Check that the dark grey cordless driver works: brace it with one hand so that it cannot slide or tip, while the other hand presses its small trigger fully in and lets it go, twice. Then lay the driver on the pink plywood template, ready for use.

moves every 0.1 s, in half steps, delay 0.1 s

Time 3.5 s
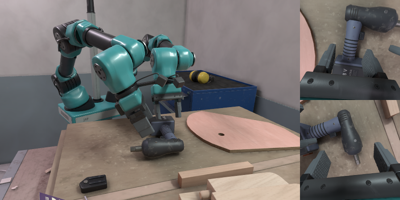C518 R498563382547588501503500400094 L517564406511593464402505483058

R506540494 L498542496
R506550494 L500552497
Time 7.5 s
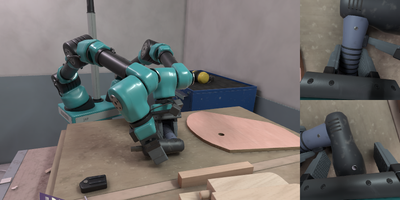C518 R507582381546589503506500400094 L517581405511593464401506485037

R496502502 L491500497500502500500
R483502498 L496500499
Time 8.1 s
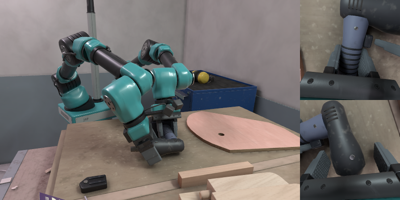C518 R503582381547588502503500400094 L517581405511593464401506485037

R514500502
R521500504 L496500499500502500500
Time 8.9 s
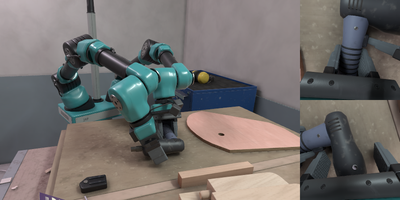C518 R507582381546589502505500400094 L517581405511592463401505484037

hold
hold
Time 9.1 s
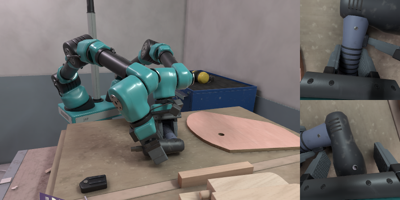C518 R507582382546589502506500400094 L517581405511592463401505485037

hold
R511502503 L486500498501506501500
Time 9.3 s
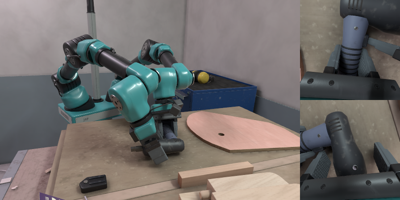C518 R507582382546589503506500400094 L517581405511592463401505485037

R506502503 L489500497
R497502500 L491500497501504501500
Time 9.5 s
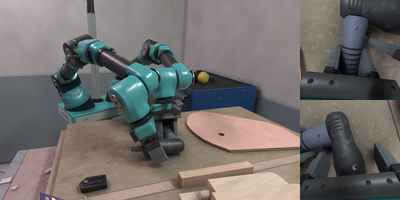C518 R507582382546589502506500400094 L517581405511592463401505485037

R486500498 L496500499500502500500
R479494496 L497500500500500500500
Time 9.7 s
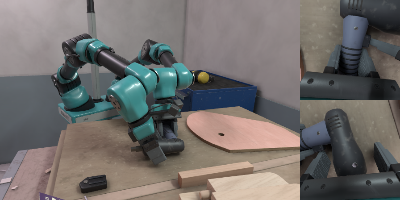C518 R505582381546589502505500400094 L517581405511592463401506485037

R472484495 L500498500
R467468494 L501492501
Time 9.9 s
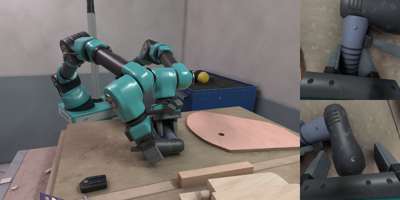C518 R503582381547588502504500400094 L517581405511592463401505485037

R467454494 L504480501500498500500
R466442495 L509462505501496501500
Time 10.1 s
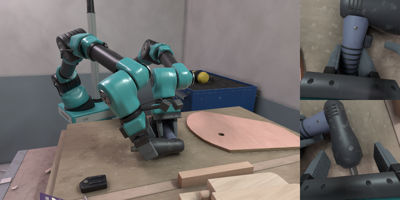C518 R499577380547588502503500400094 L517580405511592464401506485037

R465432500 L514444508500494503500
R464430512500502500500 L527434518499490501500
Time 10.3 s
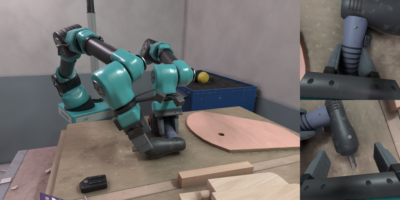C518 R496571380547588501503500400094 L518576406511593465402506483037

R460438528 L542438529497484503500
R453448547500504500500 L559452539497478503500
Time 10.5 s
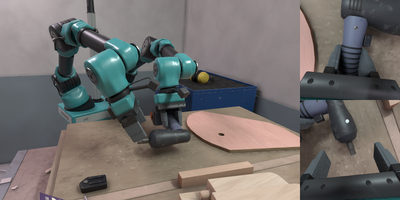C518 R491563382547588501502500400094 L522570408513593465403506478037

R449460559500504500500 L572466546499474501500
R451468564500504500500 L582474553499470501500
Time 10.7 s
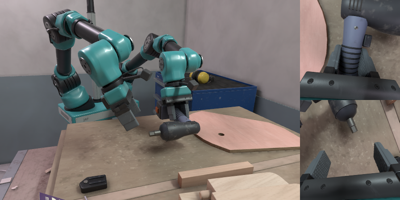C518 R486558388547588500500500400094 L529566413516593466405505469037

R456476555501504501500 L586478554499470501500
R469482539 L586484551499470501500
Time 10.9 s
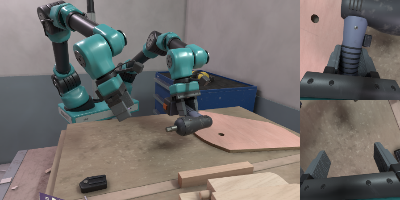C518 R481555394547588499499500400094 L538564419520593468409505458037

R481490523500502500500 L588490547499468501500
R490496513 L593496541499466501500
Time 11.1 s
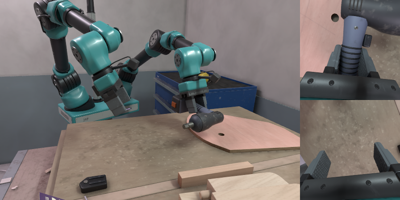C518 R478553398547588499498500400094 L548564424524593471415505448037

L594500537499466501500
L590506536500470500500
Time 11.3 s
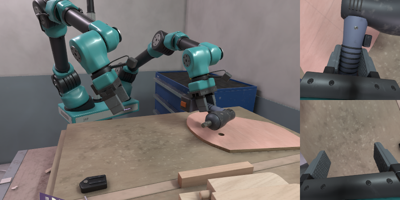C518 R477553399547588499498500400094 L558564429527593474423505437037

L587506536500474500500
L573508531499482501500
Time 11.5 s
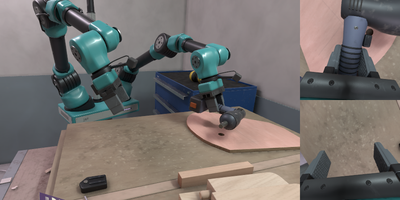C518 R477553399547588499498500400094 L568565433530593478431506428037

L559508528497488500500
L539502520497494500500
